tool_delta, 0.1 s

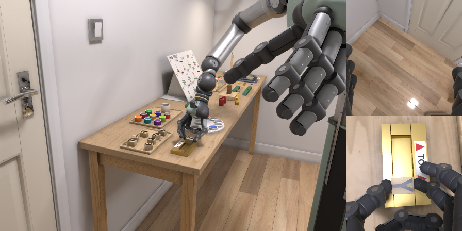R 80 465 1107, -28 86 -43, -92 -10 38, 26, tips 0 -24 145, 23 29 146, 0 19 147, -23 -22 97. L 99 76 335, -71 70 -12, -16 1 99, 126, tips 0 76 145, 23 -74 147, 0 -74 147, -23 -74 147. Base. Camera 504, 1 32 95, 100 -3 0

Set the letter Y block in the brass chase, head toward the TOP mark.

R498501501507502505485t500505499i500500500m500491497r500500500 L500500500500500500500
